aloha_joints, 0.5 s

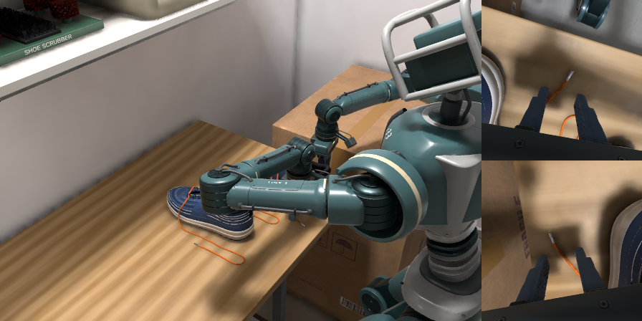R joints 76 38 -89 109 77 -87 54, 411 -131 31, -1 -1 -100, -30 96 -1, 36. L joints 84 34 -101 122 78 -81 101, 340 91 33, 1 1 -100, -19 98 1, 36. Torso joints 371. Base. Camera -278 889 919, 59 -56 -57, -70 -71 -3
[1.459, 0.588, -1.755, 2.126, 1.353, -1.422, 1.757, 0.32, 1.322, 0.671, -1.556, 1.908, 1.344, -1.515, 0.943, 0.33, 0.371, 0.000, 0.000, 0.000]

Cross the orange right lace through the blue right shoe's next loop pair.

[1.456, 0.579, -1.773, 2.124, 1.340, -1.407, 1.563, 0.11, 1.315, 0.670, -1.565, 1.900, 1.335, -1.504, 0.875, 0.14, 0.371, 0.000, 0.000, 0.000]
